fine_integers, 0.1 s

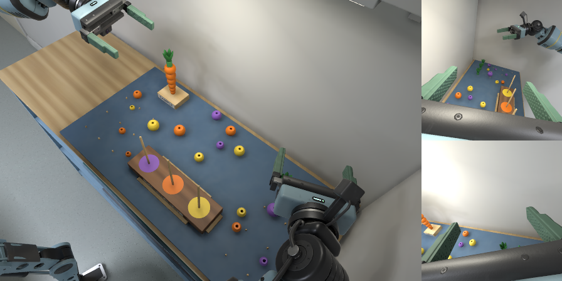R 741 -221 324, 69 66 -30, 70 -72 1, 110. L 554 218 364, 47 -86 -21, -88 -48 -2, 110. Base. Camera 449 -342 774, 27 47 -84, 88 -47 3
74054,-22076,32382,-20656,-8416,-15201,11000,55375,21797,36366,17557,-10638,14314,11000,0,0,0

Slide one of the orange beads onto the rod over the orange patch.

74096,-21983,32180,-20644,-8390,-15190,11000,55452,21811,36208,17558,-10638,14313,11000,6,-14,0
